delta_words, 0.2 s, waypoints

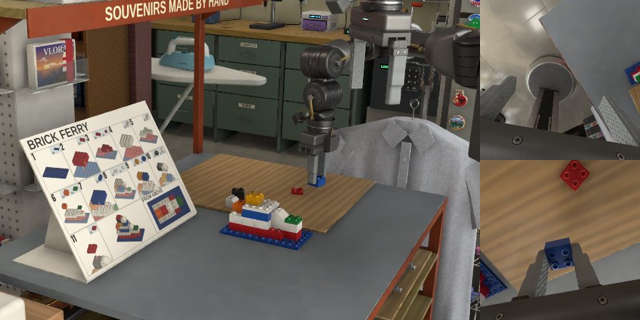R 210 555 1657, 0 100 0, 66 0 75, 30. L 216 212 1077, 0 100 0, -31 0 95, 110. Base. Camera 639, 1 30 95, 100 -3 0

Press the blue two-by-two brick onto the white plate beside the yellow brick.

R left 61 up 21 near 85 ccw 9 close 12 L right 1 B500500500
